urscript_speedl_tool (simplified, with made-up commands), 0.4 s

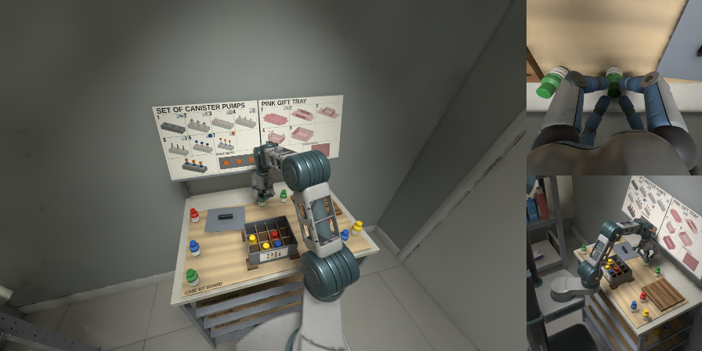R -8 616 662, -4 99 15, -85 -11 51, 31, tips 0 -25 157, 25 0 157, 0 25 157, -24 0 157. Base. Camera 704, 0 60 80, 100 0 0

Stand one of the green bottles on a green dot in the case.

speedl(in_tool([-0.001, 0.000, 0.001, 0.00, 0.00, 0.00]), a=5)
rq_move(219)
set_thumb([0.000, 0.009, 0.000])
set_index([-0.012, 0.000, 0.000])
set_middle([0.000, -0.010, 0.000])
set_ring([0.009, 0.000, 0.000])
set_base([0.000, 0.000, 0.000])
